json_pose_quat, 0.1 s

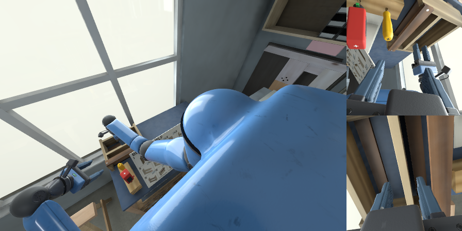R 640 -213 1011, 0 0 -100, -94 34 0, 42. L 503 -6 1172, 23 -64 -73, 96 5 26, 66. Base. Head -55 47. Camera 75 -66 1761, 39 -56 -73, -82 -57 0
{"right": {"position": [0.640, -0.213, 1.011], "rotation": [0.000, 0.576, -0.818, 0.001], "gripper": 0.042}, "left": {"position": [0.503, -0.006, 1.172], "rotation": [0.336, 0.671, 0.643, -0.149], "gripper": 0.066}, "base": [0.000, 0.000, 0.000], "head": [-0.964, 0.822]}

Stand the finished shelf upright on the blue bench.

{"right": {"position": [0.640, -0.212, 0.990]}, "head": [-0.962, 0.822]}
